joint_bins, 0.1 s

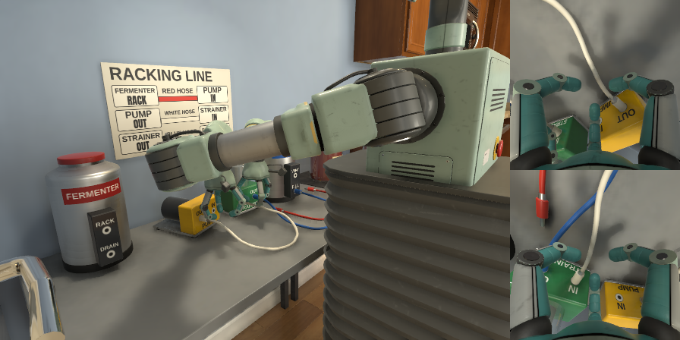R joints 79 6 -87 78 -139 107 127, 533 31 71, 6 0 -100, -2 100 0, 44, tips 0 -30 133, 26 15 132, -26 15 132. L joints 73 36 -77 97 115 -116 11, 514 190 78, -1 0 -100, -7 100 0, 44, tips 0 30 133, 26 -15 133, -26 -15 133. Torso joints 306. Base. Camera -141 667 410, 71 -67 -24, -69 -72 -4

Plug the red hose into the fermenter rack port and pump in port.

131 134 127 140 133 130 119 80 128 128 128 128 128 128 128 128 128 138 129 126 130 139 124 132 80 128 128 128 128 128 128 128 128 128 128 128 128 128
